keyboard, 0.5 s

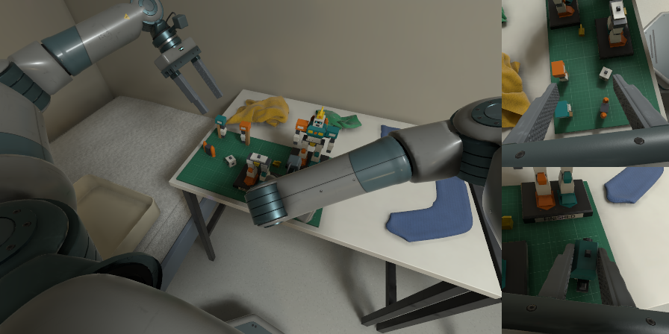R 156 526 372, 49 66 57, 76 0 -65, 33. L -118 373 593, 53 82 -21, -37 0 -93, 79. Camera 577, 0 75 66, 100 0 0

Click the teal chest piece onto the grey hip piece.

R> a13 r52 w8 q18 x10
